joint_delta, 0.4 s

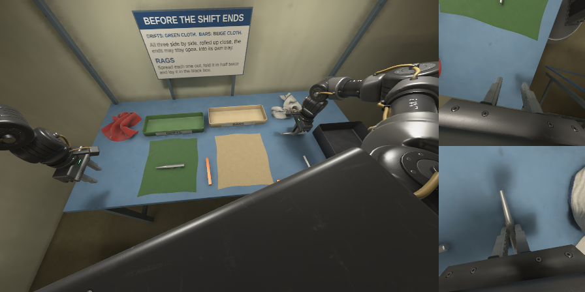R joints 81 69 -118 78 -54 4 32, 418 -617 15, 0 0 -100, 93 -36 0, 15. L joints 105 42 -126 108 -62 3 46, 492 328 141, 1 0 -100, -95 30 0, 40. Torso joints 838. Base. Head -23 57. Camera 114 -27 670, 50 -21 -84, -39 -92 0

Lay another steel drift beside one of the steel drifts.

R529518511540462483512492 L500501500501500500499500 B500500500 E501500
